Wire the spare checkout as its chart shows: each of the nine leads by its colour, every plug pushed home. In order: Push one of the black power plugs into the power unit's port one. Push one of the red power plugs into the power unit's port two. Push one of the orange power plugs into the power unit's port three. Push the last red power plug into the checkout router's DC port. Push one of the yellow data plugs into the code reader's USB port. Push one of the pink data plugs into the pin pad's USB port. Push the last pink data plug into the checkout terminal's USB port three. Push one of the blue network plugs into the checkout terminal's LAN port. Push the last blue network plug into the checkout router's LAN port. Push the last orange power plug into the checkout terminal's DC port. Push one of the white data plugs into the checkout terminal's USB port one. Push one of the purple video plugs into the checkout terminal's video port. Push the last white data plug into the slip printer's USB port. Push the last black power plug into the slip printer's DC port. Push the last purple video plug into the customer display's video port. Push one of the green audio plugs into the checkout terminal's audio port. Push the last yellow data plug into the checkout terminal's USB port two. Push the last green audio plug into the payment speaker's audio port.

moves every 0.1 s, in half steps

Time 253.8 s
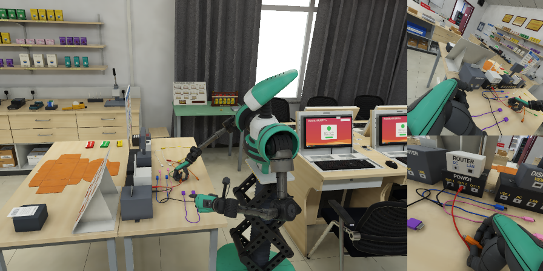C521 R469738663505589455401500488002t518534606i518558608m507543574r490540566l478539559e552665738 L505683535497541591600500503072t515512623i515394624m506456574r490460567l479461560e596697533

Rt502518489i504482488
Rm500500497r500500497l501501497
Ri499483489m500500497r500500497
Rt503518490m500500497l500500498
Rt503517490m500500497r500500497l500500498
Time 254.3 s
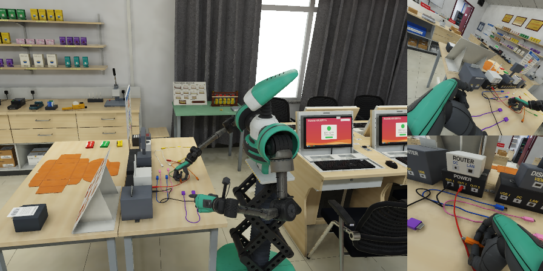C521 R469738663505589455401500488000t517536605i519557608m507543569r490540561l479540556e552665738 L505683535497541591600500503072t515512623i515394624m506456574r490460567l479461560e596697533

hold
Ri504482488m500500497r500501497l500501498
hold
R501492502m500500497r500501498l500501498
R501482502
R500466500t502514492i503485490m500501498r500501498l500501498
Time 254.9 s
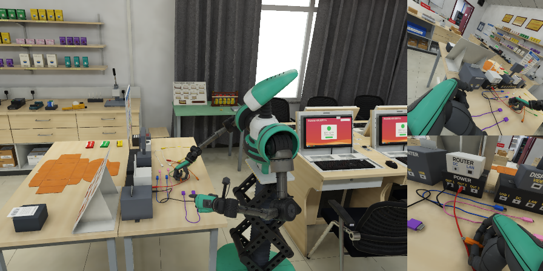C521 R469736663505589455401500488000t517535606i519556608m507543564r490541557l478541552e552664739 L505684535497541591600500503072t515512623i515394624m506456574r490460567l479461560e596697533

R500456500t502512493i503487491
R500458500m500501499r499501499
R500470500r499502499
R499484498
hold
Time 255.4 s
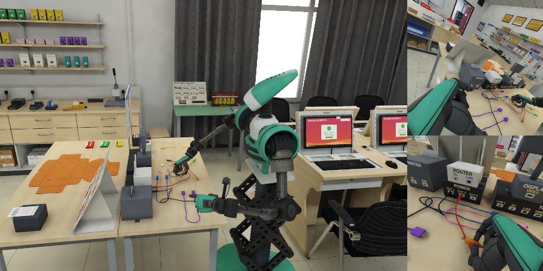C521 R469728663505589455401500488000t517535606i518556608m507545563r490543556l478542551e552659741 L505683535497541591600500503072t515512623i515394624m506456574r490460567l479461560e596697533

hold
hold
R504494498500498500500
R505488493500496500500
R514478478500492500500
R524470462497486499500
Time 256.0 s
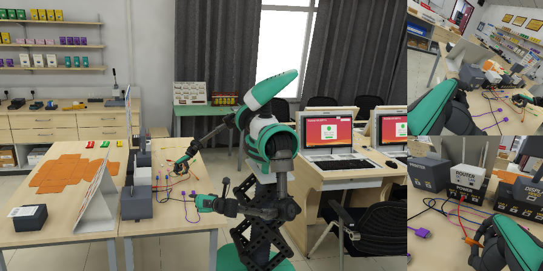C521 R471726661507589455401500485000t517535606i518556608m507545563r490543555l478542551e552658741 L505683535497541591600500503072t515512623i515394624m506456574r490460567l479461560e596697533

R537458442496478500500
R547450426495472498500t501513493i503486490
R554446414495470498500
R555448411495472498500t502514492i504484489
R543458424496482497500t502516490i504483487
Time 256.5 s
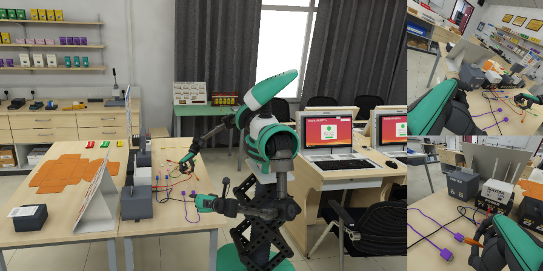C521 R481715644516587454406500466000t516535606i519556608m507545563r490543555l478542551e549660739 L505683535497541591600500503072t515512623i515394624m506456574r490460567l479461560e596697533

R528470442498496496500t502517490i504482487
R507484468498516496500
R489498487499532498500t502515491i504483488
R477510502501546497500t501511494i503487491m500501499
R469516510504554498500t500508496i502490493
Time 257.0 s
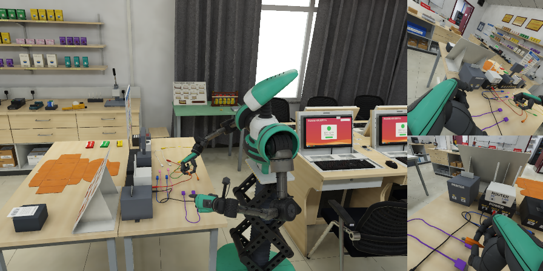C521 R483710634512586451402502480000t516535606i519556608m507545562r490543555l478542551e548668735 L505683535497541591600500503072t515512623i515394624m506456574r490460567l479461560e596697533

R465518515502558499500t501510495i503488492
R466518517502558499500t501512494i503486491m500500501
R466518517503558496500t502514492i504485489e502550459
R465518515503558496500t502515492i504483488e496550451
R463518516503558496500t502517490i504482486e493552444
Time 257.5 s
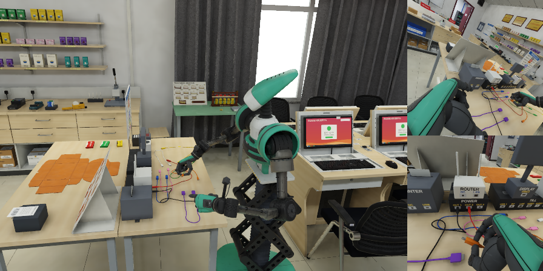C521 R473715638489587452405505531001t516535606i519556608m507545563r490543555l478542551e549681726 L505683535497541591600500503072t515512623i515394624m506456574r490460567l479461560e596697533

R463520516503558496500e493550439
R465520515501558497500e488546435
R464520513502558499500e485538432
R464520513501558497500e480534427
R462518514501558497500e477528425
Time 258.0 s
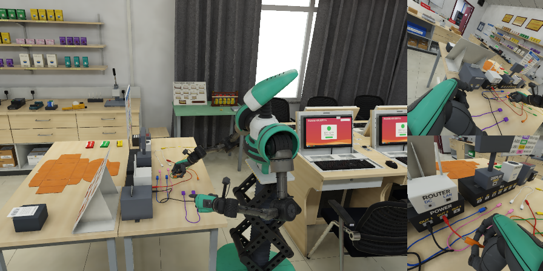C521 R463720643469588463433507574000t516535606i519556608m507545563r490543555l478542551e546692709 L505683535497541591600500503072t515512623i515394624m506456574r490460567l479461560e596697533

R463520516500558496500e475522425
R462520514500556496500e473514426
R461518510501550497500e470506430
R459520507500542500500
R456524501500530500500t501515492i503483488
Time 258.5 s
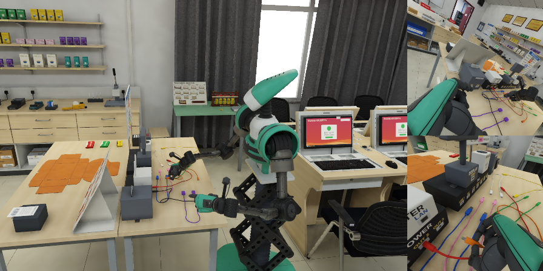C521 R454725647459589479471509595000t516535606i519556608m507545563r490543555l478542551e539695692 L505683535497541591600500503072t515512623i515394624m506456574r490460567l479461560e596697533

R455526499499520498500t501516491i503483487
R456522497500510500500t502517490i504482486
R462518496500504500500
R475512494
R485508496
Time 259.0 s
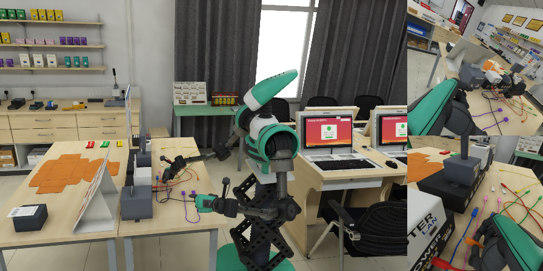C521 R443731646457589484483510598000t516535606i519556608m507545563r490543555l478542551e533693683 L505684535497541591600500503072t515512623i515394624m506456574r490460567l479461560e596697533

R493504499t502515492i504483487
Rt501511495i503487491m500500499
Rt500506497i502490493
hold
R498500501
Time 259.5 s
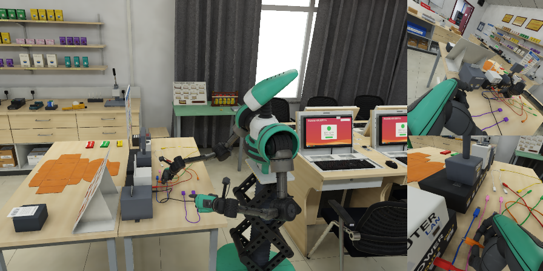C521 R442732646457589484483510598001t515535606i519556608m507545562r490543555l478542551e533693682 L505684535497541591600500503072t515512623i515394624m506456574r490460567l479461560e596697533

R488500499502500490500m500500501
R480502496505502478500
R475500494507502472500t500508497
R477500493505502473500
R485498496503500483500t501509496i503489492
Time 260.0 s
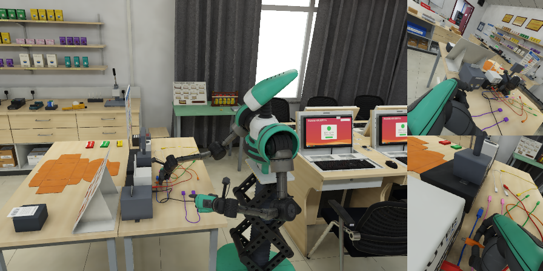C521 R438733645472595487486509599001t515535606i519556608m507545563r490543555l478542551e525687675 L505684535497541591600500503072t515512623i515394624m506456574r490460567l479461560e596697533

hold
Rt502510495i503488491
hold
hold
hold
hold
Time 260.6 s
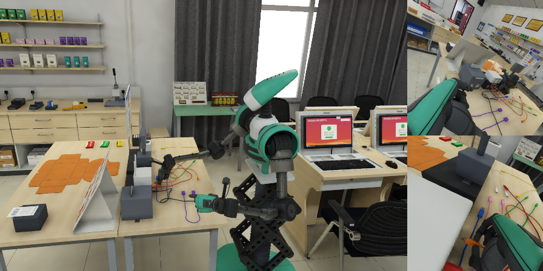C521 R438732645475596487486509599001t515535606i519556608m507545563r490543555l478542551e524686674 L505684535497541591600500503072t515512623i515394624m506456574r490460567l479461560e596697533

hold
hold
hold
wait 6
R500500500500506500500
R497500499500510500500
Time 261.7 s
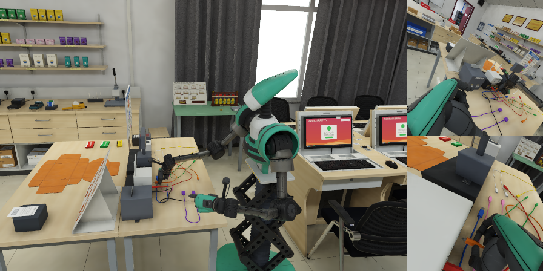C521 R438733645475596488487509599001t515535606i519556607m507545563r490543555l478542551e524685673 L505683535497541591600500503072t515512623i515394624m506456574r490460567l479461560e596697533

R492498497500508500500
R488498497
R488500499
R493500499
hold
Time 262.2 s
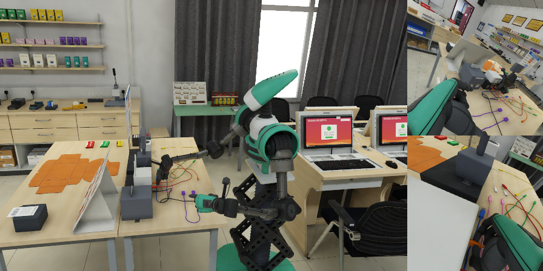C521 R435733645475596489491509599001t514535606i519556607m507545563r490543555l478542551e522683671 L505684535497541591600500503072t515512623i515394624m506456574r490460567l479461560e596697533

Rt502512494i503487491
Rt502514493i503485490
Rt503516491i504484488
R497498499500502500500t504520488i505480484
R495498498500504500500t505525483i505476479
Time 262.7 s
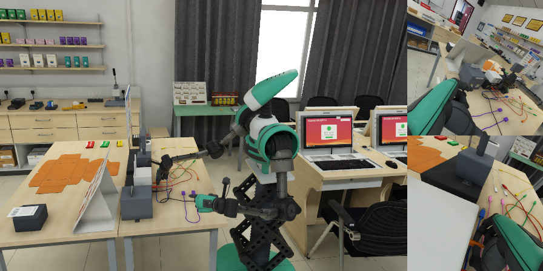C521 R435733645475596489491509599001t514535606i519556607m507545563r490543555l478542551e522683670 L505683535497541591600500503072t515512623i515394624m506456574r490460567l479461560e596697533

R490498498500508500500t505526482i506476478
R488496497500508500500t506527482i506474478
R485496496500510500500
R483496497500510500500
R480496496499508503500i506473476
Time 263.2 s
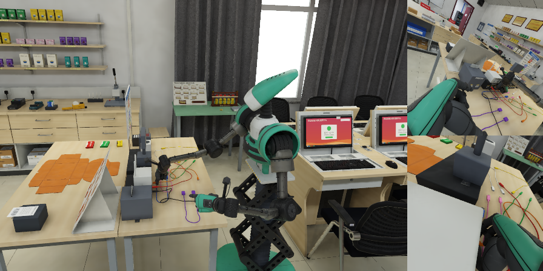C521 R434733645475596491499509600000t511537606i519556608m507545563r490543555l478542551e519680666 L506683535497541591600500503072t515512623i515394624m506456574r490460567l479461560e596697533

R478496495499506503500
R478496495
Rt512524482i506474479
hold
hold
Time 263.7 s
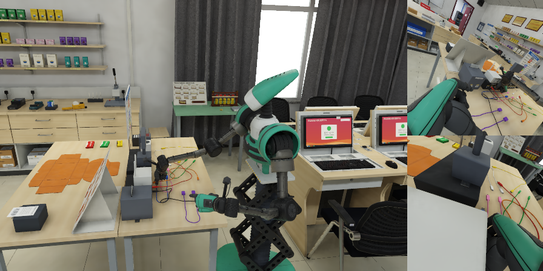C521 R433733645474596492502509600000t507539604i519556608m507545563r490543555l478542551e518678665 L506683535497541591600500503072t515512623i515394624m506456574r490460567l479461560e596697533

hold
R486492489501504502500
R485492487501508502500
R485492487498504501500
R485492487
hold
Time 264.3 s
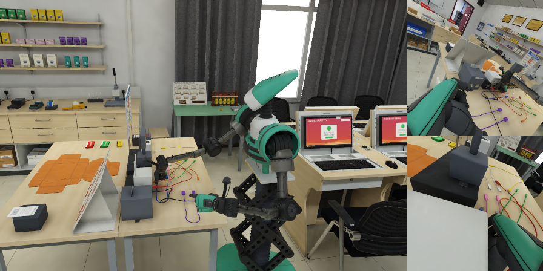C521 R433733645474596493506509599000t507540604i519557608m507545563r490543555l478542551e517677663 L506683535497541591600500503072t515512623i515394624m506456574r490460567l479461560e596697533

hold
hold
R486490485
R487488482
hold
R485490483
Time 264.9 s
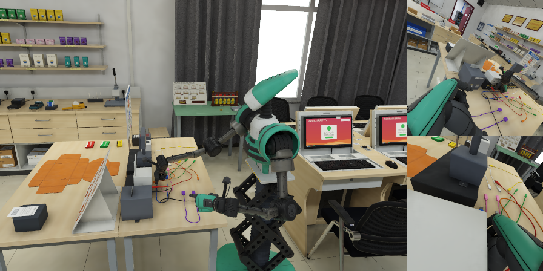C521 R433732644474596493507509599000t507540604i519557608m507545563r490543555l478542551e517676663 L506683535497541591600500503072t515512623i515394624m506456574r490460567l479461560e596697533

hold
hold
hold
R487490482
R488490479
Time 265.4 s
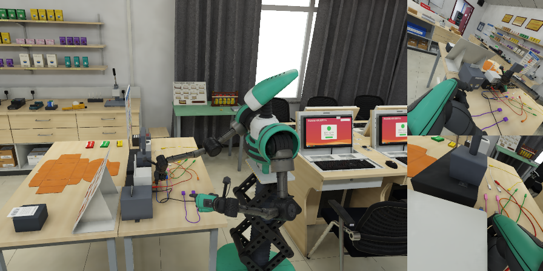C521 R433732644474596493507509599000t507541604i518557608m507545563r490543555l478542551e517676662 L506683535497541591600500503072t515512623i515394624m506456574r490460567l479461560e596697533

Rt514524483i507471477
R486492480
hold
hold
hold
